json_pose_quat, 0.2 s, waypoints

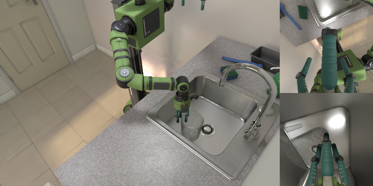R 540 -285 856, 12 -15 -98, -96 -26 -8, 37. L 413 -8 1347, 0 0 -100, 0 -100 0, 102. Camera 866 -848 1757, -52 46 -72, 74 66 -11
{"right": {"position": [0.540, -0.285, 0.856], "rotation": [0.022, 0.788, -0.608, 0.091], "gripper": 0.037}, "left": {"position": [0.413, -0.008, 1.347], "rotation": [0.001, 1.000, 0.000, 0.000], "gripper": 0.102}}

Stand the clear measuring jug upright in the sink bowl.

{"right": {"position": [0.537, -0.282, 0.874], "rotation": [0.023, 0.784, -0.613, 0.090], "gripper": 0.064}}
